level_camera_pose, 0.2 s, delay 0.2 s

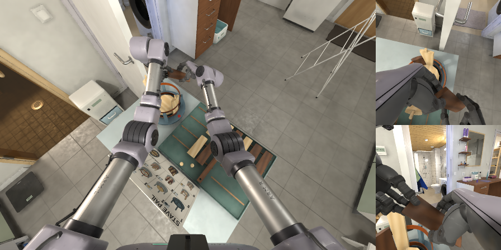R -44 594 528, -68 73 8, -14 -24 96, 43, tips 15 17 124, 23 75 125, 5 75 125, -12 43 56, -28 40 51. L -99 552 509, 72 64 27, 68 -73 -7, 14, tips 15 -32 124, 22 -60 125, 5 -60 126, -11 -40 66, -27 -38 59. Base. Head 0 69. Camera 856, 0 93 36, 100 0 0
R489649382432573508486476596043t500500500i500500500m500500500r500500500l500500500 L475638377572564527568427493014t500500500i500500500m500500500r500500500l500500500 B500500500 E500500

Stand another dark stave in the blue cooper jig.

R489649382432573508486476596028t501513498i500493499m500494499 L476638377572564527568427493000t503475490i499513495m500513494r500500497l500500498
